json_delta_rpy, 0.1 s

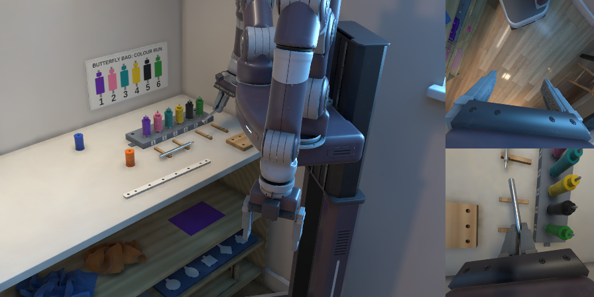R 98 -573 896, 40 5 -92, 71 -64 27, 11. L 181 402 1039, 0 -1 -100, -87 50 0, 94. Base. Camera 471 1184 1704, -19 -85 -48, -98 20 4

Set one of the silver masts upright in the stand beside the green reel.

{"right": {"position": {"x": 2.3, "y": -5.3, "z": 6.0}, "rotation": {"roll": -3.3, "pitch": -0.4, "yaw": 2.3}, "grip": 0.00}}
